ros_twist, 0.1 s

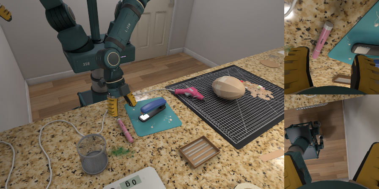R 363 -432 361, 0 0 -100, 0 -100 0, 87. L 608 -102 76, 35 11 -93, -21 98 3, 62. Camera 1050 -309 520, -67 43 -61, 51 86 5

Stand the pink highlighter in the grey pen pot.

right_twist: {linear: {x: 0.000, y: 0.000, z: 0.000}, angular: {x: 0.00, y: 0.00, z: 0.00}}
right_gripper: {position: 0.087}
left_twist: {linear: {x: -0.005, y: -0.041, z: -0.013}, angular: {x: -0.09, y: 0.13, z: -0.78}}
left_gripper: {position: 0.060}
